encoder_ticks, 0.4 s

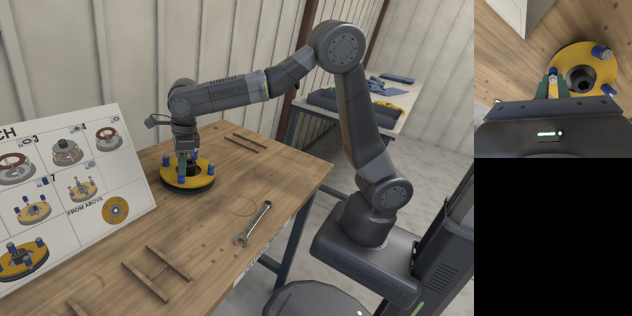R joints -39 43 66 0 70 167, 555 313 87, 0 0 -100, 78 -63 0, 16. Torso joints 411. Base. Camera 71 816 536, 45 -75 -49, -81 -57 13
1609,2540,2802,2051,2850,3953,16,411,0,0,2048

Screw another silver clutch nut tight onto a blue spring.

1606,2540,2803,2045,2850,3930,31,411,0,0,2048
